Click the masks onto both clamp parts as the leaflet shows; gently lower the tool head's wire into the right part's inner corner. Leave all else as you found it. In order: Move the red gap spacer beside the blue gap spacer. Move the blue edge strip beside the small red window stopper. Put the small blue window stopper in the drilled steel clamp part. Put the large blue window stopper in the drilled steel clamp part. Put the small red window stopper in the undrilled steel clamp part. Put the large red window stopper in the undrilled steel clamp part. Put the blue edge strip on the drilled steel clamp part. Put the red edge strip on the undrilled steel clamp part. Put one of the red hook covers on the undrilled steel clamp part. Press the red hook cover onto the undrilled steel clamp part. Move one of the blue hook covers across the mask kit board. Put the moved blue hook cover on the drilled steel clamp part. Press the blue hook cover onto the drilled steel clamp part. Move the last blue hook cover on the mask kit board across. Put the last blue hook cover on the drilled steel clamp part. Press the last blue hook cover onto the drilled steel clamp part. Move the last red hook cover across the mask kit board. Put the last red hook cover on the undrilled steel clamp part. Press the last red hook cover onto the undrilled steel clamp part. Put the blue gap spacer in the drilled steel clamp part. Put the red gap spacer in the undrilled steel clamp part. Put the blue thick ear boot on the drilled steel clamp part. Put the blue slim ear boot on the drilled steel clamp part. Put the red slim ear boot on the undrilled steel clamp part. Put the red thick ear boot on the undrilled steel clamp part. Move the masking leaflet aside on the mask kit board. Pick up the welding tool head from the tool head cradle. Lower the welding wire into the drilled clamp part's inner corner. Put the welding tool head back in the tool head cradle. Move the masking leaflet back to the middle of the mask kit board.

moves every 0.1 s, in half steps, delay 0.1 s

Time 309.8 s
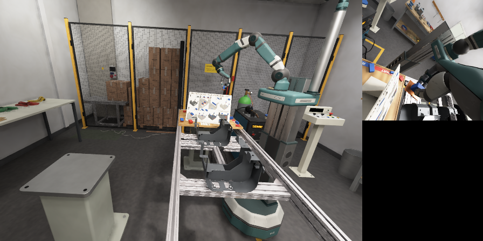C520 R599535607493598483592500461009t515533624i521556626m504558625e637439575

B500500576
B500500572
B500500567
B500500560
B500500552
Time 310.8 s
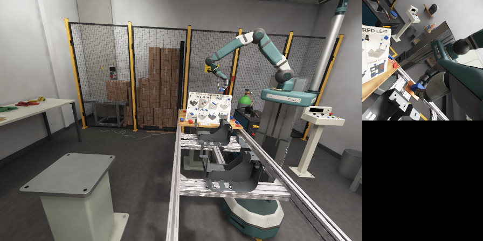C520 R584535565500598481600500500009t515533624i521556626m504558625e631439552

R500500502 B522500499
B537500499
B545500499
B544500500
B534500500
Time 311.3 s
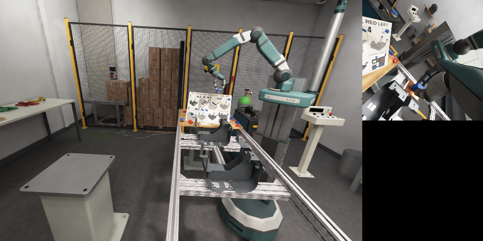C520 R574535555500598481600500500009t515533624i521556626m504558625e621439542

B518500500
hold
hold
hold
hold
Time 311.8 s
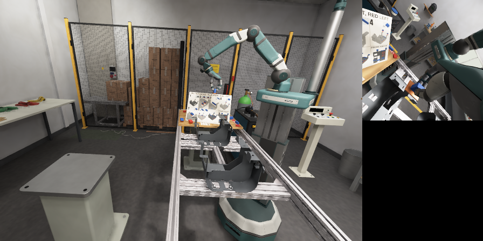C520 R568534549500598481600500500009t515533624i521556626m504558625e614439536

R496526498
R500552502
R500580506500502498500
R496598506
R496608506502504498500
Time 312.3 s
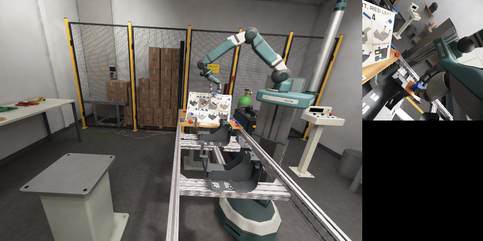C520 R568548549501598481600499499009t515533624i521556626m504558625e608447538

R498608506
R498608506
R498608506500502500500
R498608504502502498500
R498606504502504498500
